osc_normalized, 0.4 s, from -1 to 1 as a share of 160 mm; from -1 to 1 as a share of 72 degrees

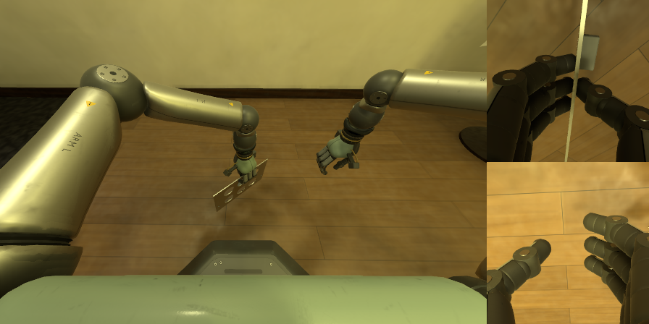R 497 -330 317, 0 -1 -100, -2 100 -1, 31, tips 0 -25 145, 23 23 147, 0 23 147, -23 23 147. L 509 -3 224, -1 0 -100, 77 64 0, 0, tips 0 14 142, 23 0 144, 0 0 144, -23 0 145. Base. Head 0 52. Camera 129 -1 812, 62 0 -79, 0 -100 0

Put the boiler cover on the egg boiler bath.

[0.004, 0.052, -0.025, 0.033, 0.001, 0.000, 0.51, 0.000, 0.000, 0.000, 0.000, 0.000, 0.000, 0.000, 0.000, 0.000, 0.000, 0.000, 0.000, 0.014, 0.088, -0.001, -0.003, 0.002, -0.415, 1.00, 0.000, 0.000, 0.000, 0.000, 0.000, 0.000, 0.000, 0.000, 0.000, 0.000, 0.000, 0.000, 0.000, 0.000, 0.000, 0.000, 0.000]
